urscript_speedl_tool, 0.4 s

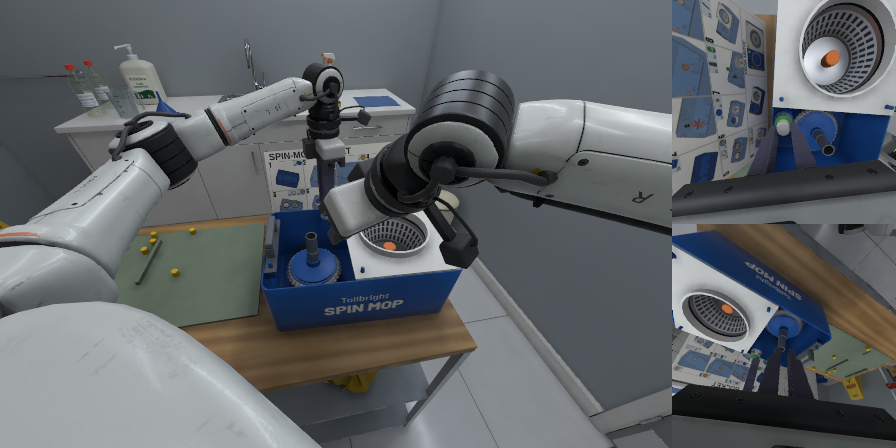R 7 274 300, -31 82 49, -85 0 -53, 12. L -25 350 509, 0 100 1, 34 1 -94, 24. Base. Head 34 40. Camera 566, 0 65 76, 100 0 0

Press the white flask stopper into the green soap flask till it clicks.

speedl(in_tool([0.000, 0.000, 0.000, 0.00, 0.00, 0.00]), a=5) # right
rq_move(230) # right
speedl(in_tool([0.000, 0.000, -0.001, 0.00, 0.01, 0.00]), a=5) # left
rq_move(186) # left
set_base([0.000, 0.000, 0.000])
set_head([0.00, 0.00])
